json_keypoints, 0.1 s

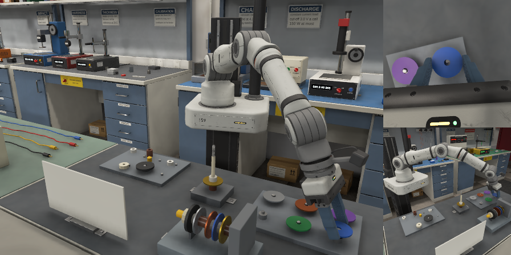R 769 384 48, 17 38 -91, 91 -42 0, 53. Base. Camera 1400 225 466, -92 -23 -32, -25 97 0
{"arm": {"points": [748.5, 339.2, 156.7, 735.8, 399.9, 47.6, 802.6, 369.1, 47.5]}, "base": [0.0, 0.0, 0.000]}

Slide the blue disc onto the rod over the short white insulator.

{"arm": {"points": [736.8, 315.3, 192.4, 727.7, 374.9, 83.2, 788.9, 345.4, 83.1]}, "base": [-0.2, 0.0, 0.000]}
